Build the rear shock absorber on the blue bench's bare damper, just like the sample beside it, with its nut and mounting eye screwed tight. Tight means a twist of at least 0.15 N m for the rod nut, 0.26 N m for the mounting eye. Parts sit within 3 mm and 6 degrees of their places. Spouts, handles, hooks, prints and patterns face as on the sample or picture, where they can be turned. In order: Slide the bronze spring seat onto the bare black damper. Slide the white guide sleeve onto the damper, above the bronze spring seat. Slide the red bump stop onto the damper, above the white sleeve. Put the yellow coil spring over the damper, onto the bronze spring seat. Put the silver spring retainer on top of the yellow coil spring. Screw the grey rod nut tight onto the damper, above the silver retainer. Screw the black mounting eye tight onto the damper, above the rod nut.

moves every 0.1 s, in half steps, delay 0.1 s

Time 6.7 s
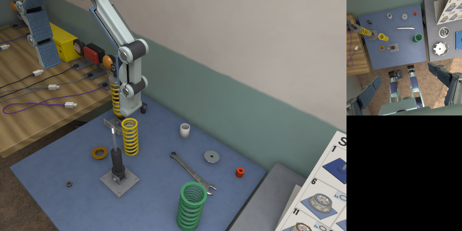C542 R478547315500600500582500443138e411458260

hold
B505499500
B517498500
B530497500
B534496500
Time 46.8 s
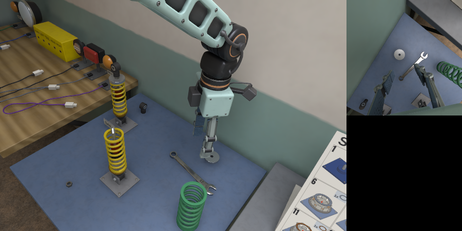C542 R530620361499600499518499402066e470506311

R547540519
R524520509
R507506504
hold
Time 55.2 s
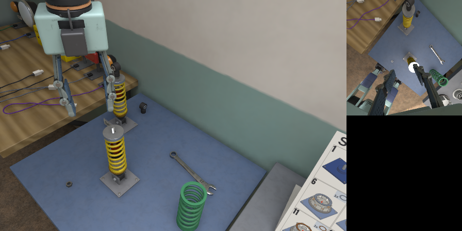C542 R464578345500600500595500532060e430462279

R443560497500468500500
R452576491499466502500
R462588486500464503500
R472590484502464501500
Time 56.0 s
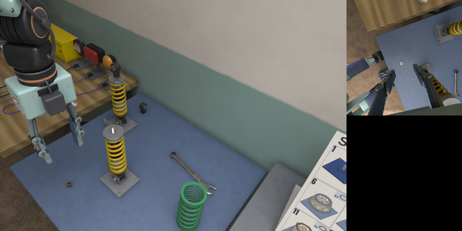C542 R446611341499600499566501575060e440469291

R496572483501472498500
R496550489500480500500
R498524493
hold
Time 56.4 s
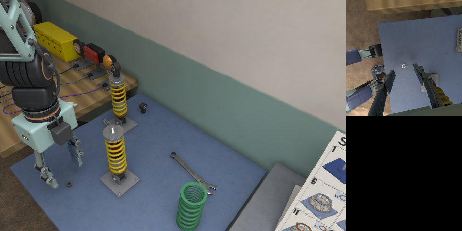C542 R445627338499600500549501587060e445476302

hold
hold
hold
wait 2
R502522501500498500474
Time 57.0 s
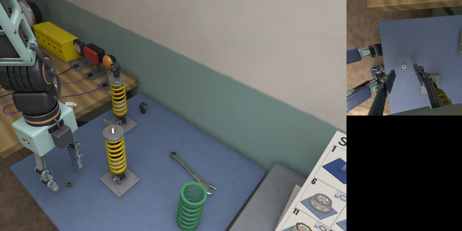C542 R445627337499600500548501588060e445476302

R500542500
R499544502
R500530500
R500514500
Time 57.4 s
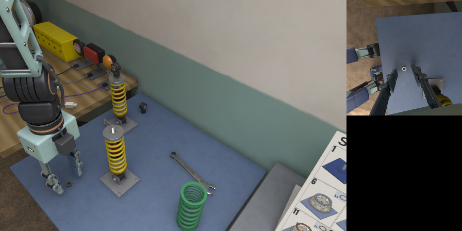C542 R444634337499600500547501588040e446481308

hold
R500500500
hold
R500500500500500500475
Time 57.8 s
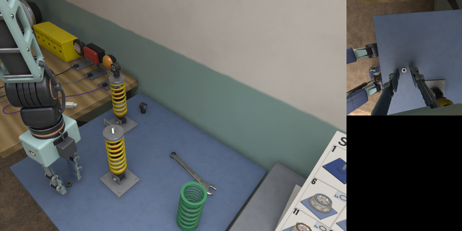C542 R445636337499600500547501588034e446482310

hold
hold
hold
hold
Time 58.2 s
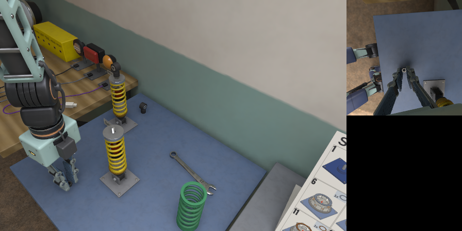C542 R445636337499600500547501588014e446482310

hold
R500496500500498500496
R501476506500492500504
R501452511500486500500
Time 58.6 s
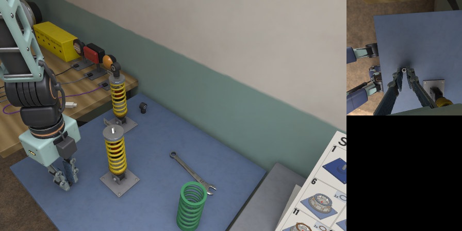C542 R445635337499600500546501589013e446482310

R506426518500476500500
R510408522500468500500
R520398519500464500500
R528398516500464500500
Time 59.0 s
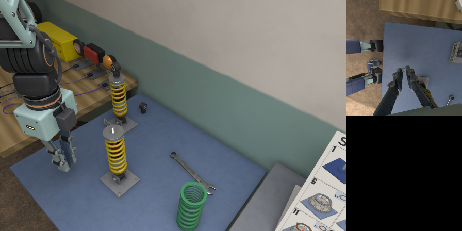C542 R446618341500600500528500596013e447474297

R541400511499462502500
R549404507499462502500
R560408503499462502500
R567416498500464500500
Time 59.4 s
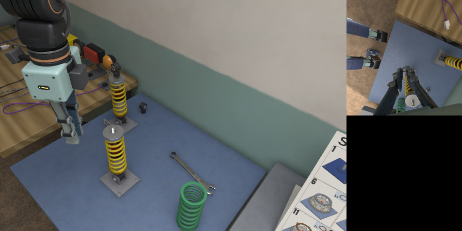C542 R455596344500600500501500600013e444467281

R575432498500466500500
R576448496500468500500
R567476498499474502500
R551498501500484500500
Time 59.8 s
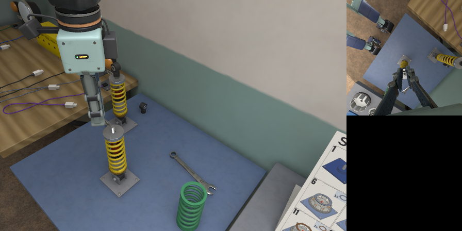C542 R471583343499600500476500597013e445466273

R530506502500492500500
hold
hold
hold
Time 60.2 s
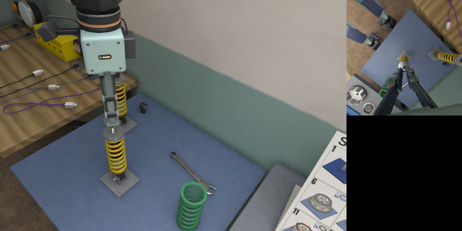C542 R476583343499600500471500596013e449468273

hold
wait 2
R500504500
R500508500
R500510500
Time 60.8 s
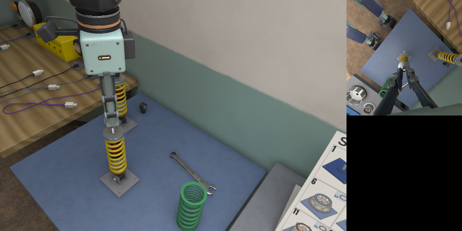C542 R476584343499600500471500596013e449468273

R500512500
R500512500
R500512500
R500510500
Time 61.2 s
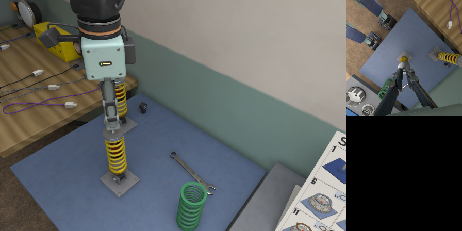C542 R476586343499600500471500596013e451469274

R500512500
R500512500
R499512502
R499510502
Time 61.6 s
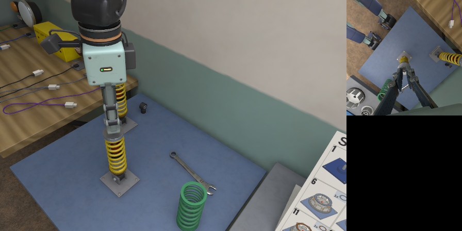C542 R476589343499600500471500596013e452470274

R499506502501500498500
R500500500500500500500
hold
hold
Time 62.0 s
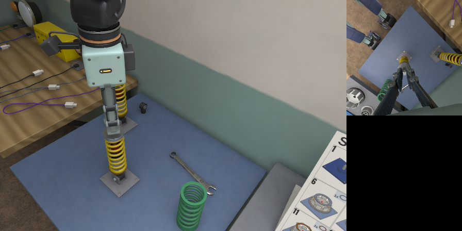C542 R476589343499600500471500596013e452470275

hold
hold
R500500500500544500500
R500500500500588500500
R500500500498604499500
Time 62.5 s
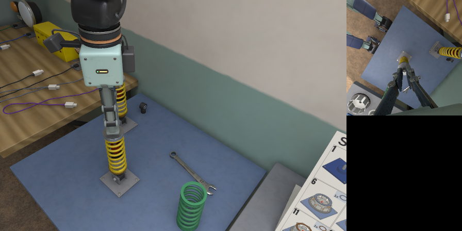C542 R476589343499600500492500600012e451469275

R500500500498606499500
R499500502500606500500
R500500503500606500500
R500500503500606500500
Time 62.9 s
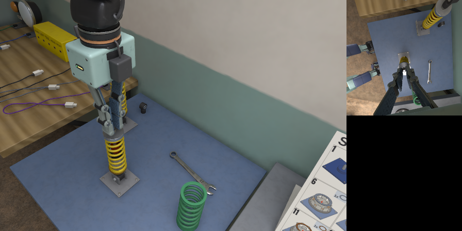C542 R476589343499600500565500576012e445467279

R500500503500608500500
R500500503500606500500
R500500503500608500500
R500500503500606500500
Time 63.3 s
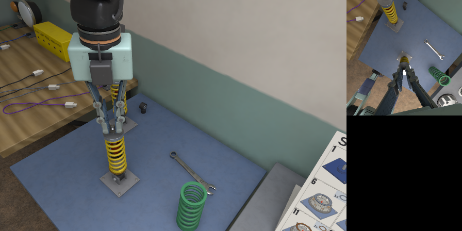C542 R476589343499600500600501506012e441466282

R502500504500606500500
R502500504498606499500
R503500503498606499500
R503500503500608500500
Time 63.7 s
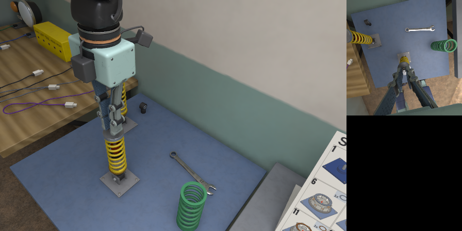C542 R476589343499600499574500433012e438466285

R503500503500608500500
R503500503500606497500
R503500503500606497500
R503500503498606499500e492500506
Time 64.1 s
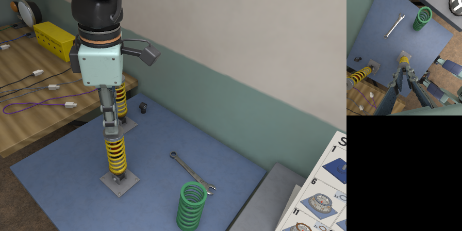C542 R475590343499600499504499400012e435466288

R503500500500608500500
R503500500501606498500
R503500500500606497500
R503500500498608499500
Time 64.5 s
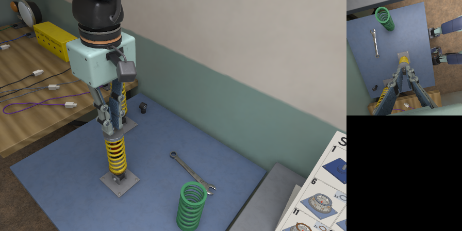C542 R476590343499600500431499428012e433466289

R503500500498606499500
R501500498498606499500
R500500500498598499500
R500500500498564499500
